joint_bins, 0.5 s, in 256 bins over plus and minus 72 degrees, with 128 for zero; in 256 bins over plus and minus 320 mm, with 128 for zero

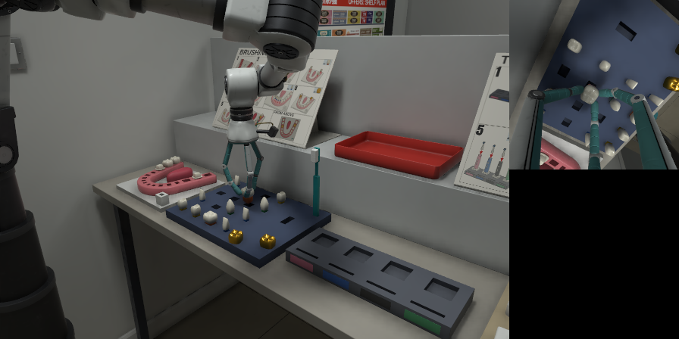R joints 56 70 -81 97 -106 69 51, 427 -371 47, 0 -1 -100, -93 37 0, 26, tips 0 -29 200, 12 9 201, -13 9 201. Torso joints 501. Base. Camera -445 -721 466, 88 32 -36, 33 -94 -3

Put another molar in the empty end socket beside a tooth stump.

143 108 126 121 130 143 89 17 128 128 128 128 128 128 128 128 128 128 128 128 128
